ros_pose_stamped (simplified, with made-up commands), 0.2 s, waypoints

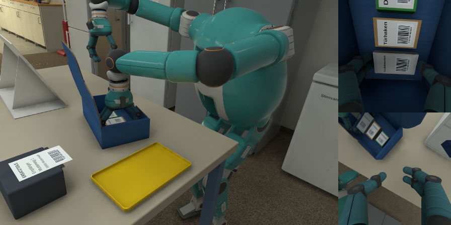R 502 -221 193, 5 27 -96, 72 -68 -15, 35, tips 0 -27 145, 12 26 147, -12 26 147. L 535 59 19, 0 1 -100, -100 1 0, 97, tips 0 58 145, 12 -56 146, -12 -56 146. Base. Camera 767 733 443, -48 -76 -45, -86 50 7
right_pose: {position: {x: 0.5017, y: -0.2205, z: 0.1931}, orientation: {x: -0.912, y: -0.386, z: -0.077, w: 0.114}}
right_gripper: {position: 0.0355}
right_thumb: {thumb_x: 0.0000, thumb_y: -0.0268, thumb_z: 0.1455}
right_index: {index_x: 0.0115, index_y: 0.0260, index_z: 0.1466}
right_middle: {middle_x: -0.0115, middle_y: 0.0256, middle_z: 0.1466}
left_pose: {position: {x: 0.5350, y: 0.0586, z: 0.0188}, orientation: {x: -0.703, y: 0.712, z: 0.001, w: 0.004}}
left_gripper: {position: 0.0972}
left_thumb: {thumb_x: 0.0000, thumb_y: 0.0583, thumb_z: 0.1450}
left_index: {index_x: 0.0115, index_y: -0.0563, index_z: 0.1464}
left_middle: {middle_x: -0.0115, middle_y: -0.0556, middle_z: 0.1462}
base: {forward: 0.0000, left: 0.0000, turn_left: 0.000}

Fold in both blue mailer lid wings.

right_pose: {position: {x: 0.5020, y: -0.2205, z: 0.1930}, orientation: {x: -0.913, y: -0.384, z: -0.081, w: 0.112}}
right_gripper: {position: 0.0353}
right_thumb: {thumb_x: 0.0000, thumb_y: -0.0267, thumb_z: 0.1457}
right_index: {index_x: 0.0115, index_y: 0.0256, index_z: 0.1470}
right_middle: {middle_x: -0.0115, middle_y: 0.0260, middle_z: 0.1468}
left_pose: {position: {x: 0.5350, y: 0.0586, z: 0.0196}, orientation: {x: -0.708, y: 0.706, z: 0.002, w: 0.004}}
left_gripper: {position: 0.0970}
left_thumb: {thumb_x: 0.0000, thumb_y: 0.0576, thumb_z: 0.1450}
left_index: {index_x: 0.0115, index_y: -0.0562, index_z: 0.1464}
left_middle: {middle_x: -0.0115, middle_y: -0.0566, middle_z: 0.1461}
base: {forward: -0.0003, left: -0.0007, turn_left: 0.001}
